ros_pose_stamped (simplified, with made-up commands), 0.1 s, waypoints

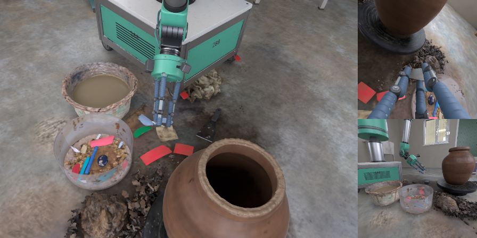R 433 -509 227, 49 -63 -61, 22 -58 78, 31. Camera 793 -916 855, -39 54 -74, 73 67 10
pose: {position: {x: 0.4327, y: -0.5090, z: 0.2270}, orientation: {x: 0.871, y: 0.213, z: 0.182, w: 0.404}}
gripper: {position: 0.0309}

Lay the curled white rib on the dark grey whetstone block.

pose: {position: {x: 0.4846, y: -0.4459, z: 0.2210}, orientation: {x: 0.873, y: 0.208, z: 0.208, w: 0.389}}
gripper: {position: 0.0249}
